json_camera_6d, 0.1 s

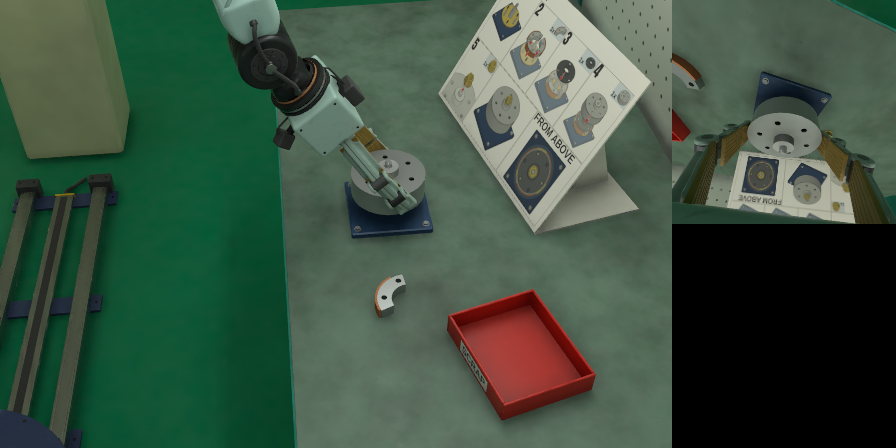R 88 -78 1439, 56 48 67, -27 -65 70, 123. Camera 999, -3 -73 -68
{"arm": {"position": [0.088, -0.078, 1.439], "rotation": [-0.779, 0.581, 0.236, -0.274, -0.654, 0.705], "gripper": 0.123}}

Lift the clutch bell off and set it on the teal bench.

{"arm": {"position": [0.089, -0.078, 1.439], "rotation": [-0.779, 0.582, 0.235, -0.275, -0.653, 0.706], "gripper": 0.107}}
